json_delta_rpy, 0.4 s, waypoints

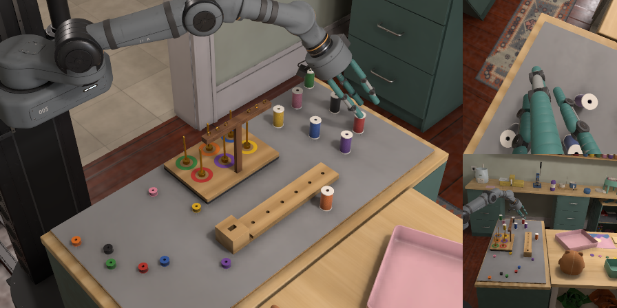R 597 635 100, 46 38 -80, 86 -41 30, 46. Camera 1376 -485 1136, -56 48 -67, 66 75 -2

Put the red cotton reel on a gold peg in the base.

{"arm": {"position": {"x": 2.2, "y": 4.3, "z": -1.4}, "rotation": {"roll": 0.5, "pitch": -0.4, "yaw": 0.1}}}
